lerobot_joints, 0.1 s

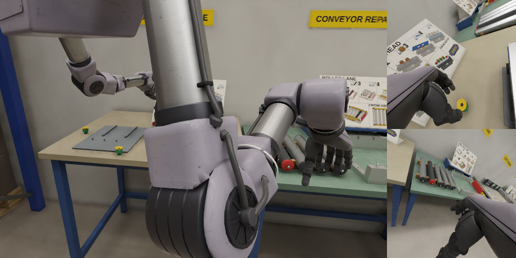R joints -15 22 125 14 -71 13, 400 -340 167, 0 0 -100, 100 0 0, 96, tips 15 -12 123, 26 105 124, 5 106 125, -16 106 122, -40 102 103. L joints 19 27 71 36 -56 -17, 563 469 95, -1 -2 -100, -100 9 1, 44, tips 15 -17 125, 23 -77 126, 5 -77 125, -11 -40 66, -27 -38 60. Torso joints 633. Base. Camera -162 -480 444, 67 66 -33, 71 -70 2
{"right_j1.pos": -15.1, "right_j2.pos": 21.8, "right_j3.pos": 124.7, "right_j4.pos": 14.2, "right_j5.pos": -70.9, "right_j6.pos": 12.7, "right_grip.pos": 100, "right_thumb_x.pos": 15.0, "right_thumb_y.pos": -12.1, "right_thumb_z.pos": 123.0, "right_index_x.pos": 25.9, "right_index_y.pos": 105.5, "right_index_z.pos": 124.4, "right_middle_x.pos": 5.0, "right_middle_y.pos": 106.4, "right_middle_z.pos": 125.3, "right_ring_x.pos": -16.1, "right_ring_y.pos": 106.2, "right_ring_z.pos": 121.7, "right_little_x.pos": -39.7, "right_little_y.pos": 102.1, "right_little_z.pos": 103.2, "left_j1.pos": 18.8, "left_j2.pos": 26.7, "left_j3.pos": 70.5, "left_j4.pos": 36.1, "left_j5.pos": -56.1, "left_j6.pos": -16.9, "left_grip.pos": 46, "left_thumb_x.pos": 14.8, "left_thumb_y.pos": -17.4, "left_thumb_z.pos": 124.6, "left_index_x.pos": 23.2, "left_index_y.pos": -76.7, "left_index_z.pos": 125.7, "left_middle_x.pos": 5.0, "left_middle_y.pos": -76.7, "left_middle_z.pos": 125.4, "left_ring_x.pos": -11.3, "left_ring_y.pos": -39.9, "left_ring_z.pos": 65.7, "left_little_x.pos": -27.1, "left_little_y.pos": -37.7, "left_little_z.pos": 59.5, "t1.pos": 632.5, "forward.pos": 0.0, "left.pos": 0.0, "turn_left.pos": 0.0}

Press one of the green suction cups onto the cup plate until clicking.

{"right_j1.pos": -15.1, "right_j2.pos": 21.7, "right_j3.pos": 124.7, "right_j4.pos": 14.2, "right_j5.pos": -70.9, "right_j6.pos": 12.7, "right_grip.pos": 100, "right_thumb_x.pos": 15.0, "right_thumb_y.pos": -12.0, "right_thumb_z.pos": 123.1, "right_index_x.pos": 25.9, "right_index_y.pos": 105.4, "right_index_z.pos": 124.4, "right_middle_x.pos": 5.0, "right_middle_y.pos": 106.3, "right_middle_z.pos": 125.3, "right_ring_x.pos": -16.1, "right_ring_y.pos": 106.2, "right_ring_z.pos": 121.8, "right_little_x.pos": -39.7, "right_little_y.pos": 102.0, "right_little_z.pos": 103.2, "left_j1.pos": 19.6, "left_j2.pos": 22.6, "left_j3.pos": 65.3, "left_j4.pos": 23.4, "left_j5.pos": -49.8, "left_j6.pos": -3.6, "left_grip.pos": 46, "left_thumb_x.pos": 14.9, "left_thumb_y.pos": -18.1, "left_thumb_z.pos": 124.5, "left_index_x.pos": 22.8, "left_index_y.pos": -76.8, "left_index_z.pos": 125.6, "left_middle_x.pos": 5.0, "left_middle_y.pos": -77.2, "left_middle_z.pos": 125.4, "left_ring_x.pos": -11.5, "left_ring_y.pos": -40.0, "left_ring_z.pos": 65.4, "left_little_x.pos": -27.4, "left_little_y.pos": -37.7, "left_little_z.pos": 58.9, "t1.pos": 632.6, "forward.pos": 0.0, "left.pos": 0.1, "turn_left.pos": 0.0}
